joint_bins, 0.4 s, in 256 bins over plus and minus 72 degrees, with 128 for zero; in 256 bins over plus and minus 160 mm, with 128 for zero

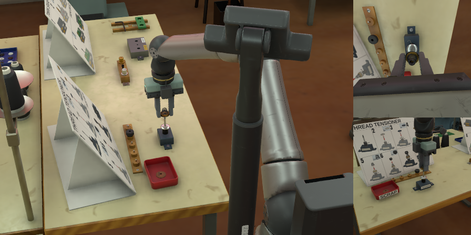R joints 7 47 41 76 -31 68 -146, 628 179 108, 0 0 -100, 4 -100 0, 28. Torso joints 467. Camera -857 427 1143, 80 -15 -57, -20 -98 -2

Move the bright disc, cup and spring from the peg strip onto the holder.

128 130 127 130 127 124 129 0 128
